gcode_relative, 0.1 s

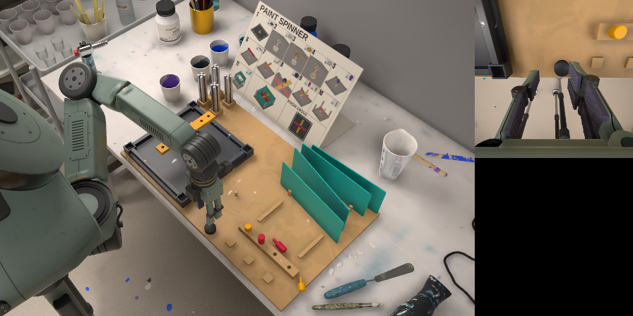R 498 -54 88, 0 0 -100, 8 -100 0, 43. Camera 146 -634 1195, 37 48 -80, 78 -62 -1

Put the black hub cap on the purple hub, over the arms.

G91 G1 X-1.6 Y-2.7 Z-6.5
